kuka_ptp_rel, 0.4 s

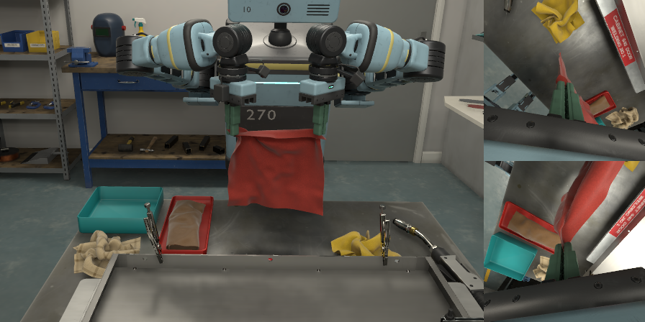R joints 132 28 -89 91 -72 100 -70, 492 -123 305, 0 0 -100, 70 71 0, 2. L joints 131 23 -86 89 -72 101 -67, 488 84 308, 0 0 -100, 70 -71 0, 2. Torso joints 447. Base. Camera 1607 -66 659, -93 -3 -36, -3 100 1

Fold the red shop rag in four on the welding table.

R: PTP_REL {A1 -1.35, A2 -2.43, A3 -0.62, A4 -6.64, A5 -1.99, A6 0.04, A7 -4.49}
R: GRIP(0.0)
L: PTP_REL {A1 -1.19, A2 -2.43, A3 -0.75, A4 -7.02, A5 -2.07, A6 0.10, A7 -4.91}
L: GRIP(5.2)
